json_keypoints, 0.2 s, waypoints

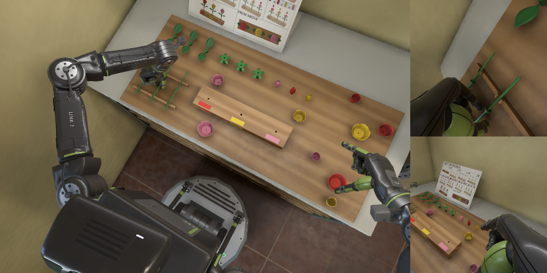R 419 -318 277, -9 53 -84, 95 30 8, 72, tips 15 -12 123, 16 105 124, 6 44 74, -10 40 66, -22 39 60. L 451 347 30, -35 -19 -92, 0 -98 20, 9, tips 15 -29 125, 15 -63 125, 6 -44 75, -10 -40 66, -21 -39 59. Base. Camera 231 -142 1017, 12 22 -97, 49 -86 -14
{"right": {"points": [430.4, -380.7, 378.4, 375.5, -331.1, 273.3, 462.9, -303.9, 280.6], "thumb": [15.1, -12.3, 123.0], "index": [15.6, 105.5, 123.8], "middle": [5.9, 43.6, 74.3], "ring": [-10.2, 40.5, 65.9], "little": [-21.6, 39.1, 59.8]}, "left": {"points": [492.7, 369.2, 140.9, 451.3, 332.6, 33.4, 451.2, 361.3, 27.6], "thumb": [15.2, -29.3, 124.8], "index": [15.4, -63.4, 125.2], "middle": [6.1, -43.7, 74.8], "ring": [-9.8, -40.1, 66.2], "little": [-20.8, -39.2, 59.4]}, "base": [0.0, 0.0, 0.000]}

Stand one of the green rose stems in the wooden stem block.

{"right": {"points": [430.3, -380.8, 378.8, 375.6, -331.1, 273.7, 462.9, -303.9, 281.1], "thumb": [14.9, -12.0, 123.1], "index": [15.8, 105.6, 124.2], "middle": [5.9, 43.6, 74.2], "ring": [-10.2, 39.8, 66.0], "little": [-20.8, 38.7, 59.4]}, "left": {"points": [492.1, 370.2, 138.7, 450.9, 333.3, 31.2, 450.8, 362.2, 25.4], "thumb": [15.0, -28.7, 124.6], "index": [15.3, -63.9, 125.2], "middle": [6.0, -43.6, 74.8], "ring": [-9.9, -40.1, 66.4], "little": [-20.8, -39.2, 58.9]}, "base": [-0.1, 0.2, 0.000]}
